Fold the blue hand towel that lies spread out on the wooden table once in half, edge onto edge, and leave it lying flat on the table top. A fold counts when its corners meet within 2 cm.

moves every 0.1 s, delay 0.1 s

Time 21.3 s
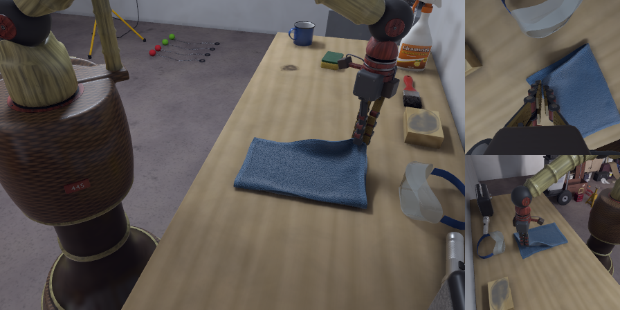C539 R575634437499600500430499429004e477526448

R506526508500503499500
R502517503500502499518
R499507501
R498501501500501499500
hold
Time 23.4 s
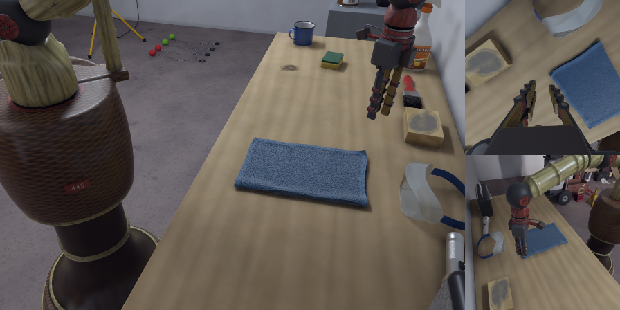C539 R584614448500600500427500431031e479527454

R497483499
hold
hold
hold
R495511496
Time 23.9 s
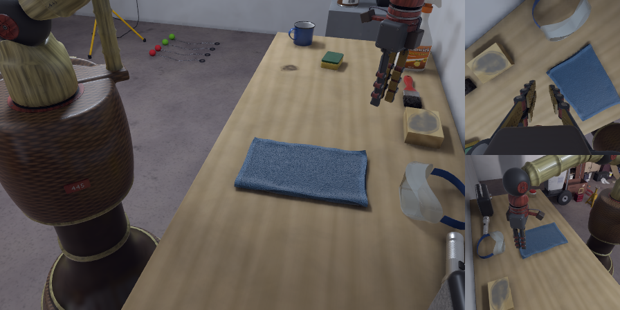C539 R584609448500600500427499431031e479526453

R494526493
R493539490
R494544490
R494547492500500499500
R494545494
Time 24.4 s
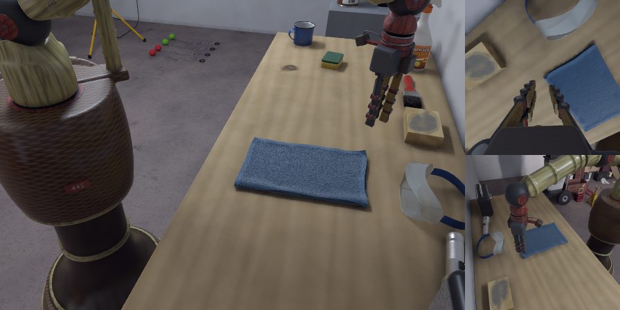C539 R583626443499600500427499431031e480532451

R495535497
R497524499
R498510500
hold
R498498500
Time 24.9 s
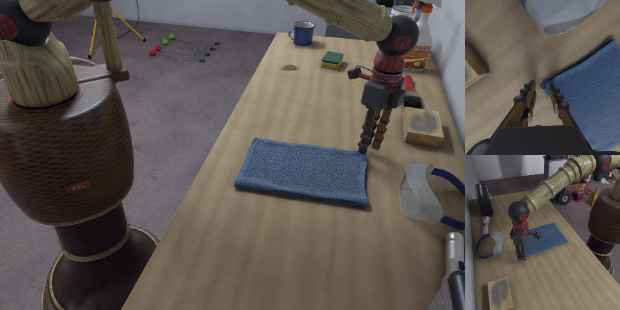C539 R582641442500600500427500431031e481536450

hold
hold
R499499502
R501500503
R501501504
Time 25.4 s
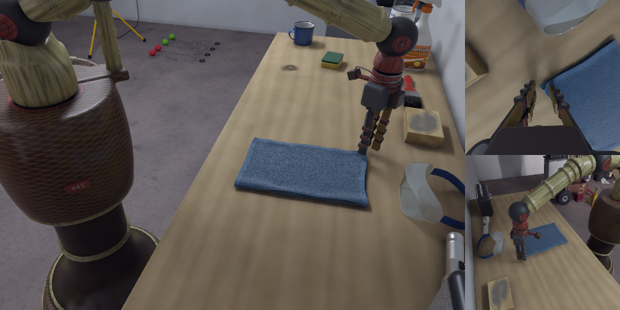C539 R582641442500600500427500431031e482538451

R501502504
R502501504
R502501503
R501501503
R501501504
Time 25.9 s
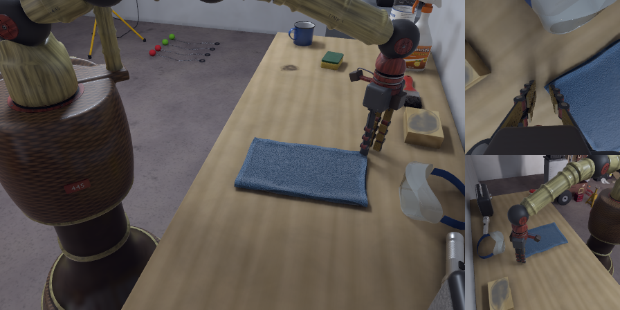C539 R584643444500600500427500431031e483542451

R501501504
R500502503
R499502502
R498503501
R497505501
